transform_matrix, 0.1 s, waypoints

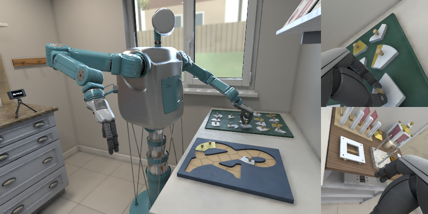R 191 -540 258, 0 0 -100, 88 -47 0, 96, tips 15 -12 123, 21 106 124, 4 106 125. L 468 383 45, -1 0 -100, -87 -50 1, 2, tips 15 -33 124, 16 -58 126, 7 -44 69. Base. Camera 635 -908 527, -52 80 -28, 84 54 -4
right matrix: 0.472 0.881 -0.004 0.191 0.881 -0.472 0.001 -0.540 -0.001 -0.004 -1.000 0.258; gripper: 0.096; thumb: 0.015 -0.012 0.123; index: 0.021 0.106 0.124; middle: 0.004 0.106 0.125
left matrix: 0.501 -0.866 -0.007 0.468 -0.866 -0.501 0.001 0.383 -0.004 0.006 -1.000 0.045; gripper: 0.002; thumb: 0.015 -0.033 0.124; index: 0.016 -0.058 0.126; middle: 0.007 -0.044 0.069
base: 0.000 0.000 0.000

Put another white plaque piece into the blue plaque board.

right matrix: 0.461 0.887 0.003 0.192 0.887 -0.461 -0.002 -0.540 0.000 0.003 -1.000 0.259
left matrix: 0.492 -0.871 -0.003 0.465 -0.871 -0.492 -0.006 0.370 0.004 0.005 -1.000 0.075; gripper: 0.001; thumb: 0.016 -0.040 0.123; index: 0.017 -0.051 0.124; middle: 0.007 -0.044 0.065
